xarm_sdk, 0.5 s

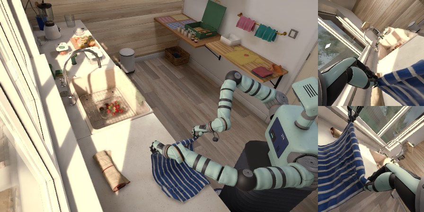R 502 -42 1092, 13 -4 -99, 94 -31 14, 0, tips 15 32 106, 18 44 106, 3 39 106. L 730 126 1136, 30 -18 -94, -80 49 -35, 0, tips 11 -31 105, 18 -40 105, 4 -40 106. Base. Camera 683 792 2063, 4 -74 -67, -99 -11 6
right.set_servo_cartesian([501.9, -41.6, 1092.1, 172.1, -0.1, 71.8])
right.set_gripper_position(0)
right.move_thumb(14.5, 31.9, 106.3)
right.move_index(18.4, 43.8, 106.0)
right.move_middle(3.1, 39.3, 105.8)
left.set_servo_cartesian([729.5, 126.2, 1136.1, -159.7, 0.0, -121.5])
left.set_gripper_position(0)
left.move_thumb(11.3, -31.3, 105.1)
left.move_index(18.0, -40.0, 104.8)
left.move_middle(3.7, -39.6, 105.6)
base.move(0.0, 0.0, 0.0)

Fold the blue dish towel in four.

right.set_servo_cartesian([505.1, -46.0, 1086.6, 172.0, 0.0, 71.8])
right.move_thumb(15.2, 58.6, 94.9)
right.move_index(15.7, 28.2, 99.4)
right.move_middle(3.9, 31.8, 101.4)
left.set_servo_cartesian([733.1, 121.2, 1129.8, -159.7, 0.1, -121.5])
left.move_thumb(14.9, -56.2, 94.5)
left.move_index(15.8, -26.1, 98.1)
left.move_middle(4.2, -31.4, 100.9)
base.move(0.1, 0.0, 0.0)
